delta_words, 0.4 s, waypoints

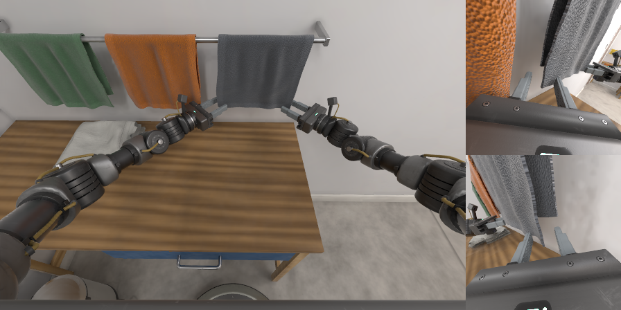R 205 508 623, -74 0 67, 67 0 74, 45. L -50 506 632, 75 0 66, 66 0 -75, 45. Base. Head 0 52. Camera 1520, 0 79 61, 100 0 0

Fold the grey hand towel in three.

R left 13 away 11 tipaway 0 L right 14 away 11 tipaway 0 B500500500
